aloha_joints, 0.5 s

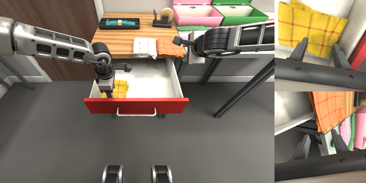R joints 106 46 -123 106 -138 49 -4, 582 -214 854, 74 1 -67, 67 1 74, 51. L joints 96 26 -122 94 -90 60 -22, 458 118 730, 5 0 -100, -100 -1 -5, 56. Torso joints 306. Base. Head 0 52. Camera 115 0 1172, 62 0 -79, 0 -100 0
[1.673, 0.458, -2.123, 1.644, -1.563, 1.042, -0.392, 0.51, 1.846, 0.800, -2.151, 1.851, -2.416, 0.854, -0.072, 0.46, 0.306, 0.000, 0.000, 0.000, 0.000, 0.908]

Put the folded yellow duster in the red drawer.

[1.703, 0.468, -2.108, 1.662, -1.546, 1.067, -0.390, 0.51, 1.847, 0.801, -2.151, 1.852, -2.417, 0.855, -0.071, 0.46, 0.306, 0.000, 0.000, 0.000, 0.000, 0.908]
